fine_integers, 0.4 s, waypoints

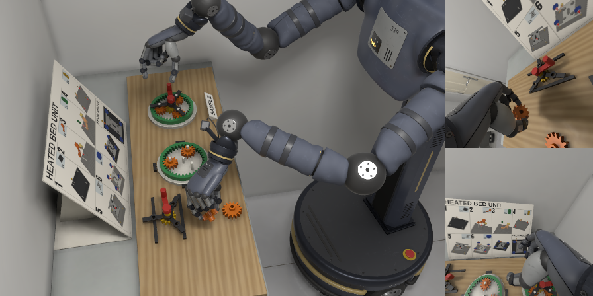R 701 -125 261, 26 39 -89, 83 -55 0, 38, tips 15 10 124, 15 82 126, 6 44 74, -10 40 66, -21 39 59. L 684 203 88, -6 33 -94, -96 -26 -3, 18, tips 15 -23 124, 15 -69 125, 7 -45 63, -10 -42 56, -22 -42 51. Camera 886 908 1096, -22 -64 -73, -94 34 -1
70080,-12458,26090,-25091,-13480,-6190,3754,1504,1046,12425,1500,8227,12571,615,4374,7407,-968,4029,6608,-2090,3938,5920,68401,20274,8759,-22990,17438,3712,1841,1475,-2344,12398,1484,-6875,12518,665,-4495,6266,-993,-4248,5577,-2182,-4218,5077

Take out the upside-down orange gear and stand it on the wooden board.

70071,-12447,26105,-25089,-13480,-6187,3738,1501,1057,12426,1503,8244,12572,617,4375,7417,-972,4035,6617,-2063,3932,5916,68817,24418,7069,-20927,16216,6687,335,1554,-3360,12195,1623,-5825,12293,667,-4497,6257,-1046,-4202,5637,-2111,-4139,5139
